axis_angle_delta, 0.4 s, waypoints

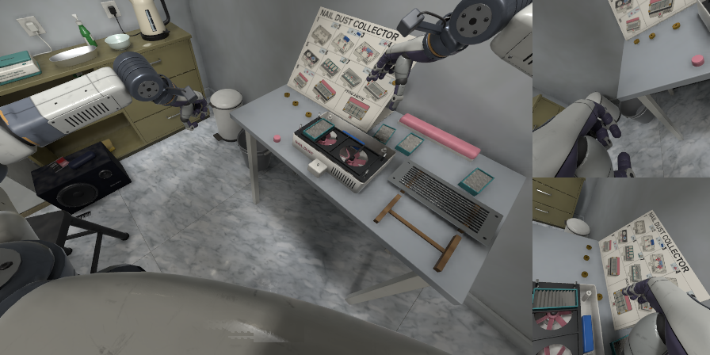R 653 -146 232, 0 6 -100, 94 34 2, 96, tips 15 -16 121, 21 108 123, 3 110 123, -13 111 120, -27 105 102. L 557 342 104, 0 0 -100, -99 14 0, 11, tips 17 -29 106, 18 -66 108, 7 -43 74, -10 -40 66, -21 -40 59. Base. Head 14 54. Camera 120 17 521, 57 14 -81, 25 -97 0

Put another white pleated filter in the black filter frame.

right position: 7.0 -6.9 0.0; rotation: -0.01 -0.01 -1.00 30.3; thumb: 0.0 0.0 0.0; index: 0.0 0.2 -0.1; middle: 0.0 -0.1 0.0; ring: 0.0 0.0 0.0; little: -0.1 0.3 -0.2
left position: 0.0 0.0 -0.1; rotation: 0.32 0.90 0.29 0.1; gripper: 1.1; thumb: 0.0 0.1 0.0; index: 0.0 0.0 0.0; middle: 0.0 0.0 0.0; ring: 0.0 0.0 0.0; little: 0.0 0.0 -0.1
base: 0.0 0.0 0.0
head: 0.0 -0.1
